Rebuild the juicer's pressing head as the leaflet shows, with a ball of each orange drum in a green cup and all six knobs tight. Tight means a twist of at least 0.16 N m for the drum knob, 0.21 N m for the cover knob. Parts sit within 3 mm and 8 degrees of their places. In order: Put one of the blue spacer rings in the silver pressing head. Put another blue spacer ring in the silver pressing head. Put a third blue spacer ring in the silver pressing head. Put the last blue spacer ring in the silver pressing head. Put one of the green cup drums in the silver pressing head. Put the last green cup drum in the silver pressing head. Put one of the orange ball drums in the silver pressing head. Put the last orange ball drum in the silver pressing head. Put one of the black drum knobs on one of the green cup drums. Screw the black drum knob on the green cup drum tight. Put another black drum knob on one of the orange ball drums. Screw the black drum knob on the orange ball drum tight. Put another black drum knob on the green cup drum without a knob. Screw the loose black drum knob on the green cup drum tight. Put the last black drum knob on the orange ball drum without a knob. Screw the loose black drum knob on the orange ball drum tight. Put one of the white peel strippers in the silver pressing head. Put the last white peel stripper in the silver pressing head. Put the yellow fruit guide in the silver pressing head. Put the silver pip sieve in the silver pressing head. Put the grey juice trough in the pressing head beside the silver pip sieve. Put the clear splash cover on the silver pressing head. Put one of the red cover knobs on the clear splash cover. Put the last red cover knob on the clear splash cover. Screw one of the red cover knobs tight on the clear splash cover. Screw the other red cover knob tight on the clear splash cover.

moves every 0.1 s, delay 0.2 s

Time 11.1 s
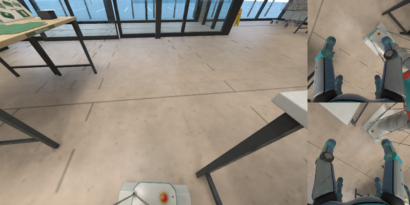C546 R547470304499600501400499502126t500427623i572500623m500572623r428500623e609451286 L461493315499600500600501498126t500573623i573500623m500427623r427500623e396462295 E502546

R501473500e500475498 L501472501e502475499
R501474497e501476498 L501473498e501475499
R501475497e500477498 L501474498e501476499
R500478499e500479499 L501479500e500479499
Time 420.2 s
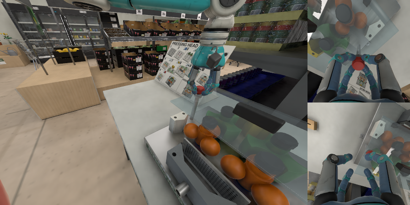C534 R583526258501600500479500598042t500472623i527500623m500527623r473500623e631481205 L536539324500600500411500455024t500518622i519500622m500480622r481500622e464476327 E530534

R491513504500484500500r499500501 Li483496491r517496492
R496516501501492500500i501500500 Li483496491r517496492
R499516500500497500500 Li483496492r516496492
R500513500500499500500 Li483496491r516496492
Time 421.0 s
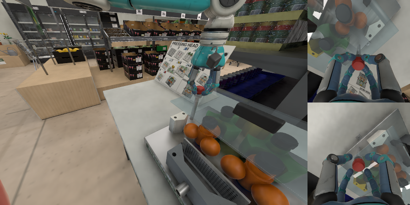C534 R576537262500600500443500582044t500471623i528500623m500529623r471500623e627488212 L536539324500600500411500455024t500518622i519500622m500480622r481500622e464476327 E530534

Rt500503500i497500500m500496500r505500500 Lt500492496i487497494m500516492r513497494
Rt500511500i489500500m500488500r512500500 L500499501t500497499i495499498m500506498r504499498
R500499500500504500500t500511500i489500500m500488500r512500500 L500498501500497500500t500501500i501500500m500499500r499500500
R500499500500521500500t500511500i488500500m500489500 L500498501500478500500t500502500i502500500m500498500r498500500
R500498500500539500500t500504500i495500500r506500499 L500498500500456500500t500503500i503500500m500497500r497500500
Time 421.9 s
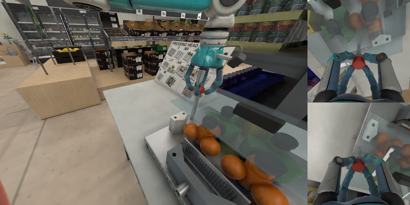C534 R576537261500600500495500600024t500481623i519500623m500519624r481500624e627490211 L536539324500600500454500411032t500523623i523500622m500477622r478500622e464476327 E530534

R499498499500549500500m500482491 L499498499500444500500i502500501m500498501r498500501
R499498500500549500500 L500498499500444500500
R499498500500549499500e499503500 L499498500500443500500t500501501
R499498499500549499500e502495500 L499498499499443500500
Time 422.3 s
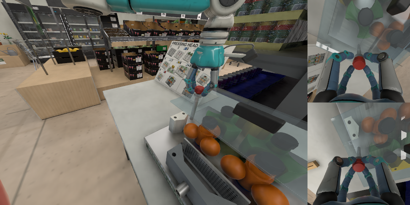C534 R576537261500600500562500578022t500482623i518500622m500518623r482500623e626493211 L536539324500600500535500406036t500525623i525500623m500475623r475500623e464478327 E530534

R499498500500548500500 L499498499499444500500t500501500
R499498500500545500500 L499498499500444500500
R499498500500529500500 L500498499500443500500
R499498500500511500500 L499498500499443500500
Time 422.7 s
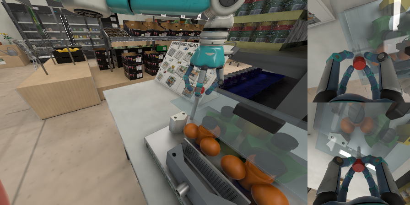C534 R576537261500600500598500518022t500482623i518500622m500518623r482500623e626493211 L536539324500600500593500463038t500526623i525500623m500475623r475500623e464479327 E530534

L499498500499443500500
L499498500500443500500
L500499499500444500500e502509498
L500499499499444500500
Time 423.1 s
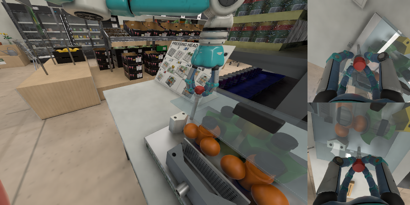C534 R576537261500600500600500501022t500482623i518500622m500518623r482500623e626494211 L536539324501600500590500544038t500526623i525500623m500475623r475500623e463480327 E530534

L499499499499443500500
L499498500499444501500
L499498499499444501500
L499498499500447500500t500496500i495500500m500504500r505500500
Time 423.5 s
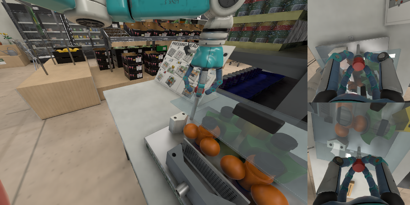C534 R576537261500600500600500501022t500482623i518500622m500518623r482500623e626495211 L536539324501600500528500596038t500526623i525500623m500475623r475500623e463484326 E530534

L499498500500467500500t500489500i488500500m500512500r512500500
L499498500500492500500t500489500r511500500
L500498499500521500500t500497499i494500498m500506498r506500498
L499499500500543500500t500497497i490500494m500511494r511500494
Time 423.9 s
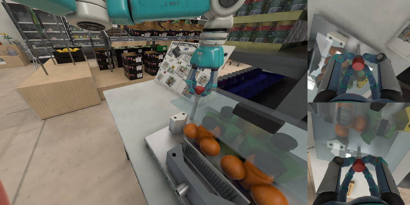C534 R576537261500600500600500501022t500482623i518500622m500518623r482500623e626495211 L536539324500600500469500595027t500519623i519500624m500479624r480500624e463485326 E530534

L499499500501552500500t500492494i483500490m500517490r517500490
L499498500501554499500t500491495r517500490
L499497500501554499500
L499497500501554500500
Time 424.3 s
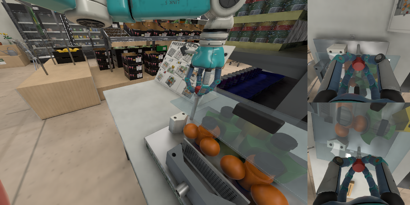C534 R576537261500600500600500501022t500482623i518500622m500518623r482500623e626495211 L536539324500600500529500596023t500518622i518500623m500481623r481500623e463484326 E530534

L499497500501554500500i485500492
L499497500501555500500
L499497500501555500500
L499497500500554500500
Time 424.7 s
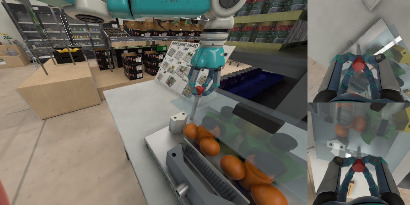C534 R576537261500600500600500501022t500482623i518500622m500518623r482500623e626495211 L536539324500600500589500546023t500518622i517500623m500481623r481500623e464482326 E530534

L498497500500554499500
L498497500501554499500
L498497500501554500500
L499497501501554500500
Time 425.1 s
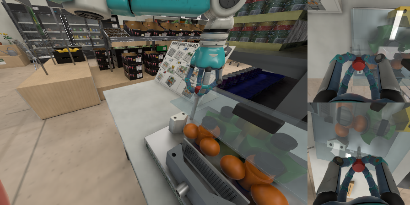C534 R576537261500600500600500501022t500482623i518500622m500518623r482500623e626495211 L536540324500600500595500468023t500518622i518500623m500482622r482500622e464480326 E530534

Rt500512494i485499493m499482491r518499491 L499497501500555500500
Ri485499493m499482491r518499491 L498497501500555499500
Ri485499493m499482491r518499491 L499497501501554499500
Ri484499493m499482491r518499491 L499497501501554500500i484501492m500515493r516501493
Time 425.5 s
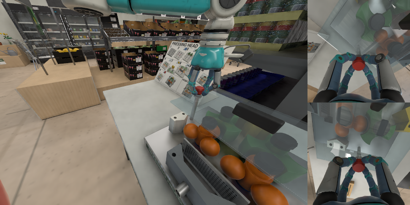C534 R576537261500600500600500501022t500482623i518500622m500518623r482500623e626495211 L536540324500600500543500410023t500518622i518500623m500482622r482500622e464479327 E530534

Ri484499493m499482491r518499491 L499497501501554500500
Rm499482491r518499491 L499497501501554499500i484501492r516501493
Rm499482491r518499491 L499497501501554499500i484501492r516501492
Ri484499492m499482491r518499491 L499497501501550500500i484501492r516501492
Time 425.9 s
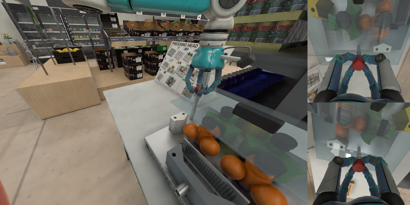C534 R576537261500600500600500501022t500482623i518500623m500518623r482500623e626495211 L536540324500600500466500406023t500518622i518500623m500482623r482500623e464477327 E530534

Ri484499492m498482491r518499491 L499497501501532500500i484501492r516501492
Ri484499492m498482491r518499491 L500497501500512500500i484501491r515501492
Ri484499492m498482491r518499491 Li484501491r515501492
Ri484499492m498482491r518499491 Li484502491r515502492
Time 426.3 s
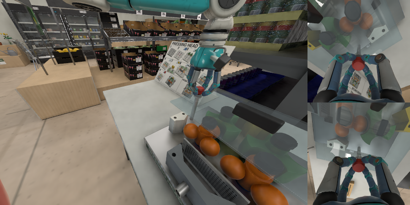C534 R576537261500600500600500501022t500482623i518500623m500518623r482500623e626495211 L536540324500600500420500440023t500518622i518500623m500481623r482500623e464477327 E530534

Rt500509495i488499494m499486493r514499493 Lt500494497i487501494m500511495r512501495
R499498500500501500500t500503498i496500498m500495498r505500498 L500497501500500499500t500498499i496500498m500504498r504500498
R499498500500498500500t500499500i501500500m500501500r499500500 L500497501500497499500t500501500i501500500m500499500r499500500
R499498500500478500500t500498500i502500500m500502500r498500500 L500497501500478500500t500502500i502500500m500498500r498500500
R499498499500456500500t500497500i503500500m500503500r497500500 L500497500500456500500t500503500i503500500m500497500r497500500
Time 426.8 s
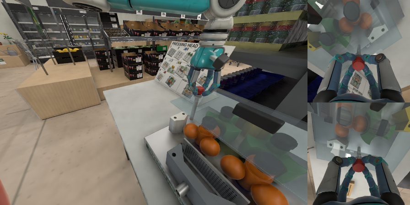C534 R576537262500600500600500501024t500481623i519500623m500519623r481500623e626495211 L536540324500600500419500441025t500519622i519500623m500481623r481500623e464477327 E530534

R500498499501445500500t500496500i504500500m500503500r496500500 L500498500500445500500t500503500i503500500m500496500r496500500
R500498499501443501500t500495500i505500500m500506499r494500499 L499498499500443500500m500497500
R500498499500444500500m500504499 L499498499499443500500t500501500e500506500
R500498499500444500500m500503500r498500500e502489502 L500498499499443500500i502500500m500498500r498500500
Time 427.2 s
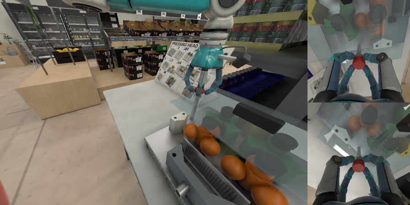C534 R576537261500600500580500560031t500477623i522500623m500522623r477500623e626492211 L536539325500600500470500405032t500523622i523500623m500477623r478500623e464477327 E530534

R500499499500443500500 L499499499499443500500t500502501i502500500r498500500
R500498499500444501500 L500498499500444500500
R499498499500443501500 L499499499500444501500m500499500
R499498500500443500500 L499498499499443500500t500501500r499500500
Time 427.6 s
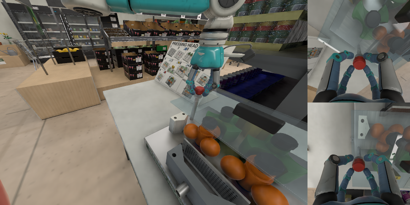C534 R576537261500600500510500600038t500475623i525500623m500526623r474500623e627488211 L536539324501600500550500414035t500524623i525500623m500475623r476500623e464478327 E530534

R500498499500444500500 L499498500499443500500
R500498499500444500500 L499498500499444500500
R500498499500443501500 L500498499500444500500
R499498499500443501500 L500498499500443501500e499506499
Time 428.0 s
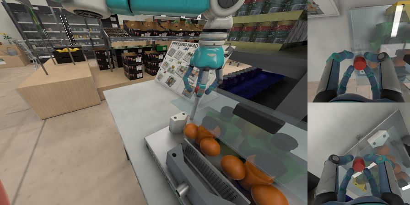C534 R576537261500600500433501575038t500475623i525500623m500526623r474500623e628485212 L536539325500600500598500479037t500525623i525500623m500475623r475500623e463480326 E530534

R499499499501444501500 L500498499499443501500
R499499499501444500500 L500498499499443500500
R500498500501443500500 L499498499500444500500
R500498499500443500500 L499498499500444500500
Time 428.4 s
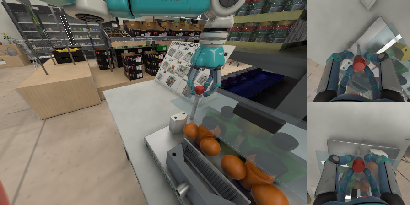C534 R576537261500600500400500501038t500475623i525500623m500526623r474500623e628483212 L536539324500600500581500559037t500525623i525500623m500475623r474500623e464481326 E530534

R500498499500444500500 L500498499500444500500
R500498499500444501500 L500498499499443500500
R499498499500443501500 L499498499499443500500
R499498499500447500500t500503500i496500500m500496500r504500500 L499498499499447501500t500496500i496500500m500504500r504500500
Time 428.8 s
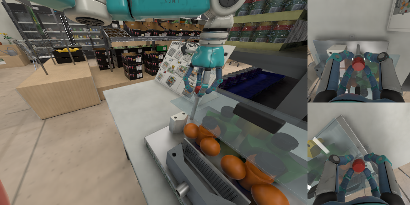C534 R576537262500600500432500426038t500475623i525500623m500526623r474500623e628480212 L536539324501600500512500599037t500525623i525500623m500475623r474500623e463483326 E530534

R500498499500467500500t500511500i489500500m500488500r512500500 L500498499500467501500t500489500i488500500m500511500r511500500
R500498499500492500500i489500500m500488500 L500499499500493500500t500489500i489500500m500511500r511500500
R500498499500522500500t500502499i496500498m500495498r505500498 L500498500500522500500t500497499i494500498m500506498r506500498
R499499499500544500500t500505497i491500495m500491495r511500494e500502499 L499499500501544500500t500495496i489500494m500511494r509500495
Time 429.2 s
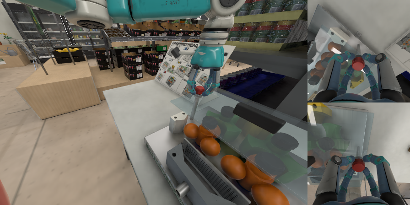C534 R576537261500600500486500401027t500480623i520500623m500520624r480500624e629479213 L536539324500600500453500589026t500519623i520500624m500479624r480500623e464485326 E530534

R500499499500554499500t500509495i486500492m500486492r516500491 L499499500501554499500t500491494i483500490m500517490r516500491
R500498500500555499500t500507496i489500495m500490495r512500494 L499498500500556499500t500492495i486500492m500514492r513500493
R500498500500555499500t500507496m500489495r513500494 L499497500501557500500t500494497i489500494m500512494r511500494
R500497499500556499500t500506497m500490495r511500494 L499497500501557500500t500493497i488500494m500513494r513500494
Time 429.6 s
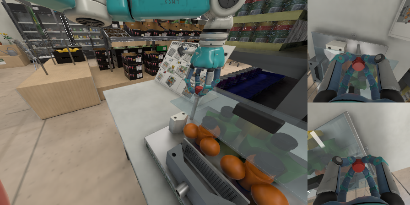C534 R576537261500600500431500428024t500481622i518500622m500518623r481500623e628480212 L536539324501600500514500599023t500517622i518500623m500481623r481500623e463483326 E530534

R500497499500556499500t500507497i488500495m500488494r513500494 L499497500501556500500t500492496i486500493m500515493r514500493
R500498500500556499500t500509496i487500493m500486493r515500492 L499497500501556500500t500491495i485500492m500516492r515500492
R500497500500555499500t500510495i485500492m500485492r517500491 L499497500501556499500
R500497500500556499500 L499497500501556499500t500491496
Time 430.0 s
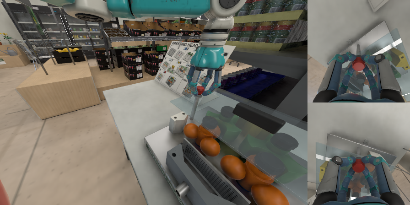C534 R576537261500600500400500501024t500481622i518500622m500518623r481500623e628482212 L536540324500600500583500556023t500518622i518500622m500481622r481500622e464481326 E530534

R500497500500556499500r516499492 L498497500501556500500
R500497499500556500500r516499492 L498497500501557500500
R500497499500555500500i485499493r516499492 L499497501501556500500
R500497499500555499500e499503500 L499497501501556500500
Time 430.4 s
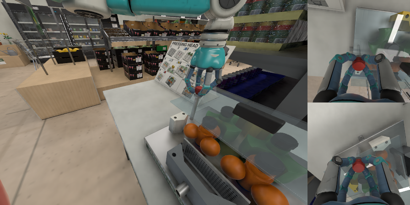C534 R576537261500600500433500574023t500481622i518500622m500518622r482500622e628485212 L536540324500600500597500476023t500518622i518500622m500481622r482500622e464480326 E530534

R500497499500556499500 L499497501501556500500
R500497499500556499500 L499497501501556499500
R500497499500556499500 L499497501501557499500
R500497499500555500500 L499497501501557500500
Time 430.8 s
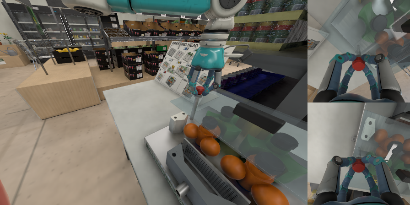C534 R576537261500600500508500600023t500481622i518500622m500518622r482500622e628487211 L536540324500600500548500412023t500518622i518500622m500481622r482500622e464478326 E530534

R500497499500555500500 L499497501501556500500
R499497499499556499500 L499497501501556500500
R499497499499556499500i485499492r516499492 L499497501501556500500
R499497499500552500500 L499497501501553500500
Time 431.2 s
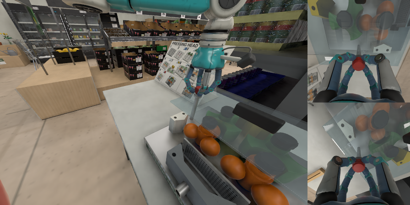C534 R576537261500600500578500562023t500481622i518500622m500518622r482500622e627491211 L536540324500600500468500405023t500518622i518500622m500481622r482500622e464477327 E530534

R499497499500533500500t500506497i490499495m500491496r511499495 L500497501500534499500
Ri490499495r511499495 Li484501492m500515493r514501493
R499497500500502500500t500507497i488499495m500489495r513499494
Ri489499495m500489495r512498494 L500497501501500500500
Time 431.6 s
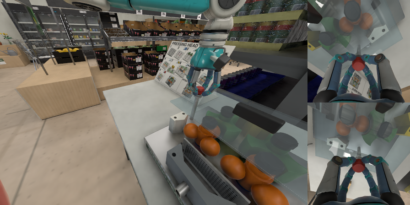C534 R576537261500600500600500507024t500481622i518500622m500518622r481500622e626494211 L536540324500600499419500441023t500518622i518500622m500481622r482500622e464476327 E530534

Rt500506497i490498496m500490496r511498495
Ri490498496r511498495 Li485501492r514501493
Ri490498496r511498495 Lt500490495i485501492r514501493
Ri490498495r511498495 Li485501492r514501493
Ri490498495r511498495 Li484501492r514501493
R498496500i490498495r511498495 Li485501492r514501493
Ri490498496r511498495 Li485501492r514501493
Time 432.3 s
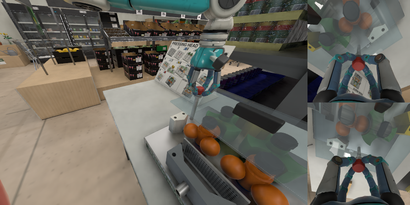C534 R576537262500600500600500507024t500481622i518500622m500519622r481500623e626494211 L536540324500600500419500441023t500518622i518500622m500481622r482500622e464476327 E530534

Rt500507497i489498495m500489495r512498494 Li485501492r514501493
Rt500508496i487498494m500487494r514498493 Li485502492r514502493
Rt500504498i494499497m500493497r507499497 Lt500495498i492501497m500508497r507501497
Rt500499500i501500500m500500501r500500501 Lt500501500i499500500m500501500r501500500
R499497500500489500500t500498500i502500500m500502500r498500500 L500497501500488500500t500502500i501500500m500499500r499500500
R499497500500466500500t500497500i503500500m500503500r497500500 L499497501500466500500t500502500i502500500m500497500r497500500
R499498499501450500500t500496500i503500500m500503499r497500499 L499498500500449500500t500503500i503500500m500496500r496500500e499505500
R500499499500445501500t500498500i503500500 L500498499500444500500i502500499r497500500
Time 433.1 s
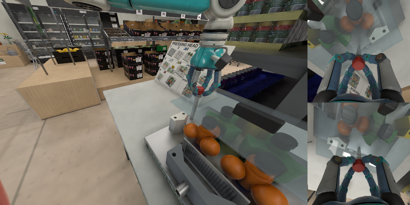C534 R576537262500600500598500520027t500480622i520500622m500521623r479500623e626494211 L536540324500600500427500432027t500520622i520500623m500480622r481500622e464476327 E530534

R500499499500444501500 L500498499499443500500i501500499m500498500
R500498499500443500500t500499500i502500500m500502500r498500500e503488501 L500498499499443500500
R499498499500443500500t500498501i502500501 L499498499499443500500t500502500i502500500m500499500r498500500
R499498499500443501500i502500501m500502501 L499498499500444500500m500498501r497500501
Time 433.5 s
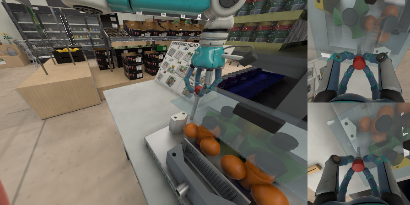C534 R576537262500600500553500585033t500477622i523500622m500523623r477500623e627490211 L536539324500600500501500400032t500523622i523500622m500477622r478500622e464478327 E530534

R500499499500444501500i502500501 L499498499500444500500t500502501i502500501
R500498499501444500500t500499500r499500500 L500498499500443500500
R500498499501443500500t500499500 L500498499499443500500m500499500
R500498499500443500500 L499498499499444500500t500501500
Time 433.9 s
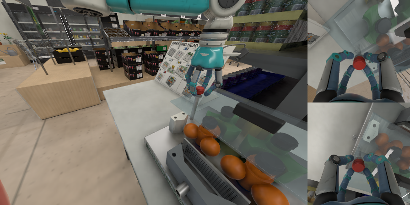C534 R576537262500600500473500596037t500475623i525500623m500525623r475500623e628487212 L536539324500600500574500433036t500525623i525500623m500475623r475500623e464479327 E530534

R500498499500444501500 L499498500499443500500r499500500
R499498499500444501500 L500498500500443501500e499506499
R499498499500443500500 L500498499500444501500
R499498499500443500500 L500498499500444500500
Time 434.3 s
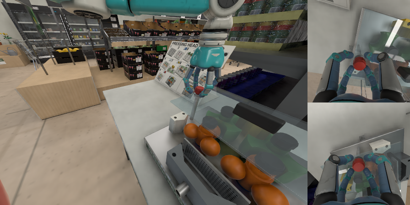C534 R576537262500600500411500545038t500474623i525500623m500525624r475500623e628484212 L536539325501600500599499510038t500526623i526500623m500475623r475500623e463480327 E530534

R500498500500444500500 L499498499499443500500
R500499499500444501500 L499499499499443500500
R500498499501443501500 L499498499499443500500
R500498499501443501500 L500498499500444500500
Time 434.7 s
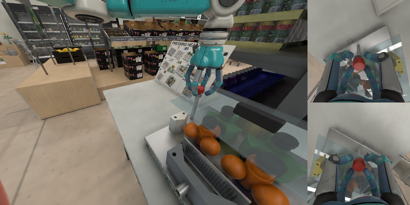C534 R576537262500600499407500464038t500474623i525500623m500525624r474500623e628481213 L536539324500600500559500581038t500526623i526500623m500475623r474500623e463482326 E530534

R499498499500443500500e500490503 L500498500500444501500
R499498499500444500500 L500498499499444501500
R500498500501457500500t500508500i491500500m500491500r508500500 L499498499499456500500t500492500i491500500m500508500r508500500
R500498499500479501500t500511500i489500500m500488500r511500500 L499499499500478500500t500488500i488500500m500512500r511500500
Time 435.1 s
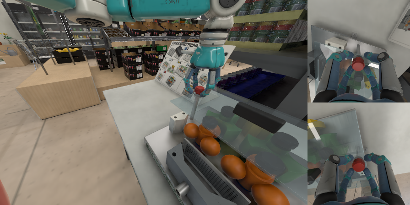C534 R576537262500600500465500407038t500474623i525500623m500525624r474500623e628479213 L536539325500600500481500598038t500526623i526500623m500475623r474500623e463484326 E530534

R499498499500507500500t500507500i494500499m500496499r507500500 L499498499501507500500t500493500i493500500m500507500r507500500
R499498499500534499500t500502498i493500496m500493496r505500497 L500498500501535500500t500499498i495500497m500506497r504500498
R499499499500551499500t500506496i488500493m500488493r509500494 L500499500500551500500t500495496i489500493m500512493r510500494
R499499499500556500500t500508495i486500493m500486493r511500494 L499498500500556500500t500491494i483500490m500518490r515500491
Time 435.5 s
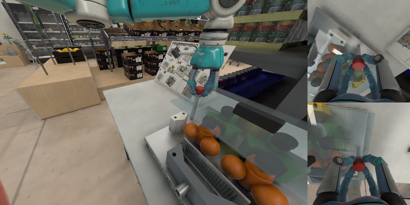C534 R576537262500600500479500402027t500480624i520500624m500521624r480500624e629477213 L536539324500600500465500594026t500519624i520500624m500479625r480500624e463484326 E530534

R499497500500556500500 L499497500501556499500m500517491
R499497500500556499500t500507497m500488495 L499497500501556499500i485500493m500516492
R499497500500557499500 L499497500501556499500
R499497499500556500500 L499497500501556500500
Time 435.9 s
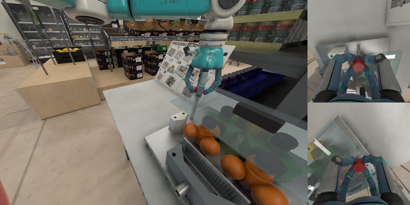C534 R576537262500600500415500448025t500481622i519500623m500519623r481500622e628480212 L536540324500600500544500590024t500518622i518500622m500481623r481500622e463482326 E530534

R499497500500556500500 L499497500501557500500
R499497500500557499500 L499497500501557499500
R499497500500557499500 L498497500501556499500
R499497500500556499500 L498497500501556500500
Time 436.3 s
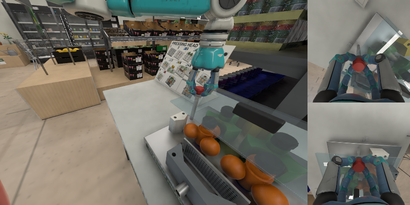C534 R576537262500600500404500527025t500481622i519500623m500519623r481500622e628483212 L536540324500600500596500528024t500518622i518500622m500481622r481500622e464481326 E530534

R499497499500556500500t500508496i486500494m500487494r511500495 L499497500501556500500
R499497499500556500500t500509496i486500493r512500495 L499497500500556500500
R499497500500557500500 L498497500500557500500
R499497500499557499500m501486494 L498497501501557499500
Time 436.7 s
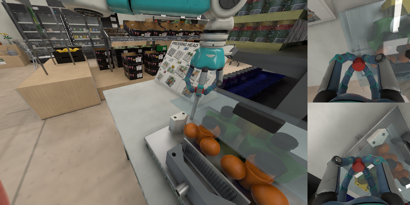C534 R576537261500600500455500590025t500481622i519500623m500519623r481500622e628486212 L536540324500600500586500448024t500518622i518500622m500481622r481500622e464479326 E530534

R499497500499556499500i485499493r513499494 L498497501501556499500
R499497500500556499500t500510495i484499492m501485492r514499493 L499497501501556500500
R499497500500557500500i484499492r514499493 L499497501501556500500
R499497500500556500500t500511495i484499492m501484492r515499493 L499497501501556499500
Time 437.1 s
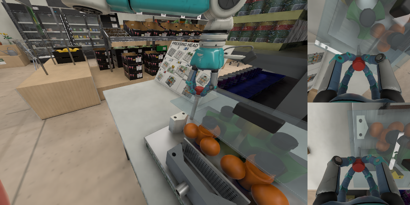C534 R576537262500600499536500593024t500481622i519500623m500518623r481500622e627489212 L536540324500600500520500402024t500518622i518500622m500481622r481500622e464478327 E530534

R498497500500556499500i484499492r515499493e499504500 L499497501501556499500
R498497500500556499500i484499492m501485493r515499493 L499497501501557500500
R498497500500544500500i484499492r515499493 L499497501501544500500
R499497500500522500500 L499497501500522500500
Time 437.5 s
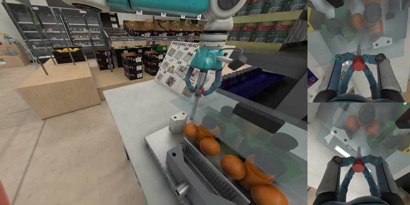C534 R576537262501600500593500536024t500481622i518500622m500518622r481500622e626492211 L536540324501600500441500419024t500518622i518500622m500481622r481500622e464477327 E530534

hold
hold
Li485501492m500515493r513501494
Rt500505498i492499497m500492497r508499497 Lt500496498i492501496m500508497r507501497
